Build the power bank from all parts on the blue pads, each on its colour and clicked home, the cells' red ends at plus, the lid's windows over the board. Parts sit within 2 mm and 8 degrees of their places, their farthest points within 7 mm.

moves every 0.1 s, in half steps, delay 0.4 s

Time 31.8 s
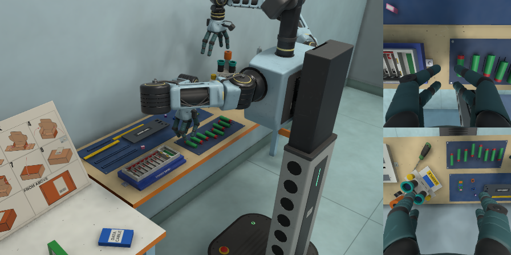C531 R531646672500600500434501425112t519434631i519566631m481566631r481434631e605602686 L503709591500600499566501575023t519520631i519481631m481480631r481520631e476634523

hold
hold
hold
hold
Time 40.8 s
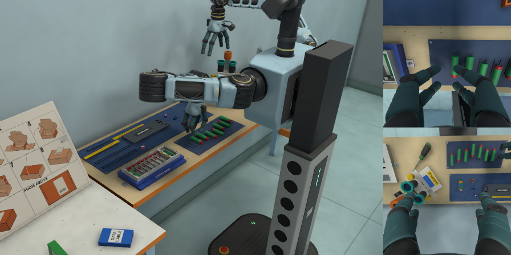C531 R531646672500600500434500425112t519434631i519566631m481566631r481434631e605602686 L512712601499600499566502576022t519519631i519481631m481480631r481519631e474635540

hold
hold
hold
L500500497
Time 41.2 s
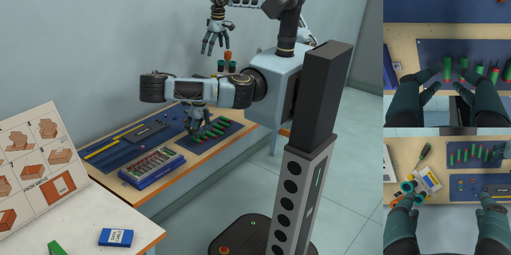C531 R531646672500600500434500425112t519434631i519566631m481566631r481434631e605602686 L513714602500600500566500576022t519519631i519481631m481480631r481519631e474636540

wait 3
L502518499
L502536499
L502544499
L502536499
L502522499500500500500
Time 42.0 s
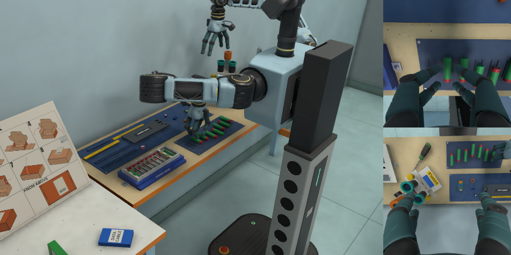C531 R531646672500600500434500425112t519434631i519566631m481566631r481434631e605602686 L512714602500600500566500576022t519519631i519481631m481480631r481519631e474636540

hold
L502502499
hold
hold
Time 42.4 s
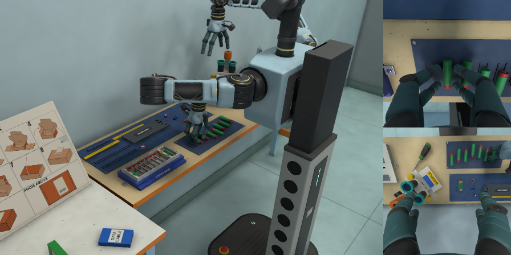C531 R531646672500600500434500425112t519434631i519566631m481566631r481434631e605603686 L512720602500600500566500576022t519519631i519481631m481480631r481519631e474639541

L502500499t500495500i500505500m500506500r500496501
hold
L502502499t500494500i500505500m500506500r500496500
L502500499t500499499i500501499m500502499r500498499
L502490499t500496498i500506497m500507497r500494497
